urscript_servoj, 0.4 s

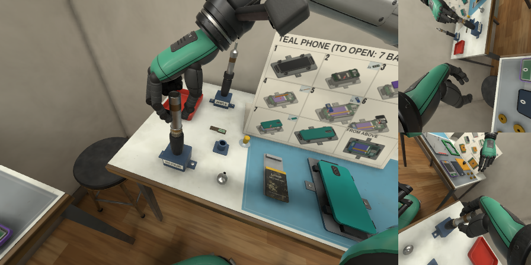R joints -49 126 89 117 125 -65 -22, 432 -54 966, -1 0 -100, 10 100 0, 15, tips 15 32 124, 23 62 125, 7 63 125, -11 43 56, -22 42 51. L joints 77 102 -38 123 124 -63 -60, 458 311 966, 41 10 -91, -24 97 -1, 32, tips 15 -23 124, 24 -70 125, 6 -71 125, -10 -40 66, -21 -39 59. Torso joints 118. Base. Head -16 30. Camera 218 -25 1145, 64 -24 -73, -26 -96 8
servoj([-0.8486, 2.2044, 1.5494, 2.0378, 2.1744, -1.1312, -0.3772]) # right
rq_move(215) # right
set_thumb([0.015, 0.032, 0.124]) # right
set_index([0.023, 0.062, 0.125]) # right
set_middle([0.007, 0.063, 0.125]) # right
set_ring([-0.011, 0.043, 0.056]) # right
set_little([-0.022, 0.042, 0.051]) # right
servoj([1.3375, 1.7871, -0.6651, 2.1533, 2.1582, -1.0987, -1.0554]) # left
rq_move(169) # left
set_thumb([0.015, -0.023, 0.124]) # left
set_index([0.024, -0.070, 0.125]) # left
set_middle([0.006, -0.071, 0.125]) # left
set_ring([-0.010, -0.040, 0.066]) # left
set_little([-0.021, -0.039, 0.059]) # left
set_torso([0.118])
set_base([0.000, 0.000, 0.0000])
set_head([-0.2798, 0.5251])

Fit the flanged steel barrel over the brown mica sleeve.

servoj([-0.8021, 2.1993, 1.4787, 2.0512, 2.1892, -1.0899, -0.3984]) # right
rq_move(254) # right
set_thumb([0.016, 0.042, 0.121]) # right
set_index([0.022, 0.055, 0.123]) # right
set_middle([0.007, 0.060, 0.124]) # right
set_ring([-0.011, 0.043, 0.055]) # right
set_little([-0.021, 0.041, 0.051]) # right
servoj([1.3413, 1.7853, -0.6573, 2.1511, 2.1597, -1.1060, -1.0515]) # left
rq_move(168) # left
set_index([0.024, -0.071, 0.125]) # left
set_ring([-0.010, -0.041, 0.065]) # left
set_torso([0.115])
